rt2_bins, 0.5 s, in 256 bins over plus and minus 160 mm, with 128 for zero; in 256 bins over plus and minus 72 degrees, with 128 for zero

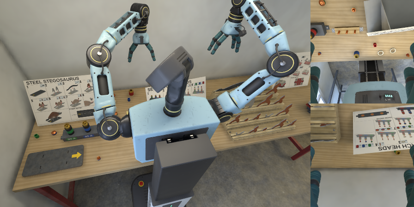R 330 -343 531, 0 0 -100, 0 100 0, 112, tips 19 -66 131, 19 66 131, -19 66 131, -19 -66 131. L 455 47 440, -17 1 -99, -6 -100 0, 112, tips 19 66 131, 19 -66 131, -19 -66 131, -19 66 131. Base. Camera -313 172 922, 65 -19 -74, -22 -97 5

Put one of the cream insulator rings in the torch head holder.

0 127 128 128 128 128 128 0 128 128 128 128 128 128 128 128 128 128 128 128 145 210 17 124 121 129 0 128 128 128 128 128 128 128 128 128 128 128 128 128 128 128
